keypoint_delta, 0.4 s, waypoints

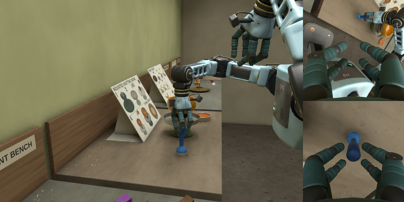R 117 361 1031, 0 100 0, 28 0 -96, 30, tips 18 -24 131, 19 22 131, -19 23 131, -19 -23 131. L 259 59 748, -16 85 51, -25 -53 81, 22, tips 18 19 131, 19 -19 132, -19 -19 131, -19 19 131. Camera 482, -1 23 97, 100 2 0

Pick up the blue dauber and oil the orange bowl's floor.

R500528500499500503501500495i500500500m500500500r500499500 L500500500500500500500500500t500501500i500500500m500500500r500501500
